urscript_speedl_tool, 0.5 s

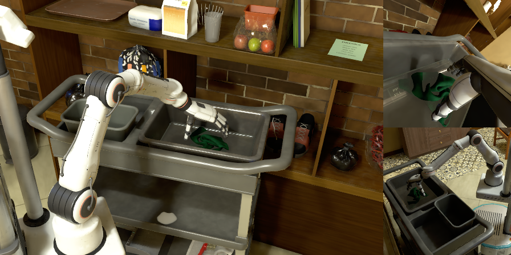R 77 1038 1506, 9 99 5, 97 -10 21, 136, tips 21 -16 175, 30 149 177, 6 149 178, -18 150 173, -40 147 146. Camera 1933, 1 56 83, 100 -2 0

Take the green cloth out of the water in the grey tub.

speedl(in_tool([-0.002, 0.004, 0.030, -0.03, -0.06, 0.02]), a=5)
rq_move(0)
set_thumb([0.000, 0.000, 0.000])
set_index([0.000, 0.000, 0.000])
set_middle([0.000, 0.000, 0.000])
set_ring([0.000, 0.000, 0.000])
set_little([0.000, 0.000, 0.000])
